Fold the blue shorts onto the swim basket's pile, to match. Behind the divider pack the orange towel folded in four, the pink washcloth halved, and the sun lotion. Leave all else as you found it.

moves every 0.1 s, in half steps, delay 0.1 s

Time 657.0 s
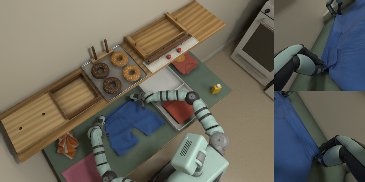C564 R490861409481598509411479541000t512544600i520547606m504532599e590801384 L440861369504597526488526404000t509462604i518463604m503456607e459827267

R506490506t502497500i497494496m500513505
R508470506t501489504i498499499
R509460508t501481504i498505499m499516506
R507458502502498499500t500482505i498499499m499514506
R501454470501490496500t499481503i497503499m499514504
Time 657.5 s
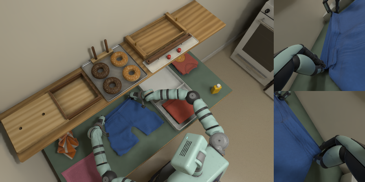C564 R490854410481598509411479540007t513531604i520555606m504546604e591798384 L440861369504597526488526404000t509462604i518463604m503456607e459827267

R495450434497482492500t500495501i497498499m500506502
R491448415497476491500t500494500i497504498m500508501e489464493
R488448411496474489500t500501500i499501499m500502500
R487450410496474489500t500495500i499507499m500508500
R487454410497474491500t500490499i499512499m500514499
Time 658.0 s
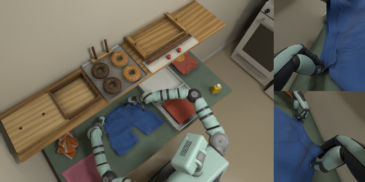C564 R488841389489599504403488520021t513523605i516557605m503555605e589788382 L440862369504597525488526404000t509462604i518463604m503457606e459827267

R485472410497476492500t500485500i499520499m501521499
R482492409498480494500i500519498m501521498
R481502410499482496500t500492500i500514499m501516498
R481504410499482496500i501507499e461498479
R481502410501480496500i501502501m501504500
